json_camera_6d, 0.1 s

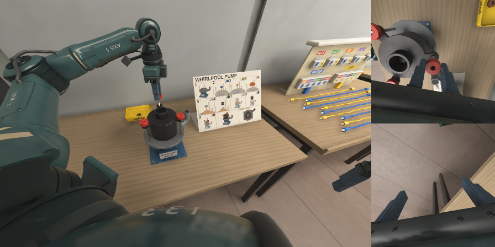R 414 165 269, 0 75 66, -88 -32 36, 110. L -113 -116 504, -1 75 66, 1 -66 75, 28. Base. Head 29 41. Camera 507, 0 -75 -66
{"right": {"position": [0.414, 0.165, 0.269], "rotation": [-0.478, 0.580, -0.660, -0.878, -0.315, 0.359], "gripper": 0.110}, "left": {"position": [-0.113, -0.116, 0.504], "rotation": [-1.000, -0.016, 0.003, 0.012, -0.661, 0.751], "gripper": 0.028}, "base": [0.000, 0.000, 0.000], "head": [0.498, 0.720]}

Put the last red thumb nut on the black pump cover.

{"right": {"position": [0.414, 0.165, 0.269], "rotation": [-0.478, 0.579, -0.660, -0.878, -0.316, 0.359], "gripper": 0.110}, "left": {"position": [-0.114, -0.114, 0.506], "rotation": [-1.000, -0.016, 0.003, 0.013, -0.661, 0.750], "gripper": 0.016}, "base": [0.000, 0.000, 0.000], "head": [0.498, 0.720]}
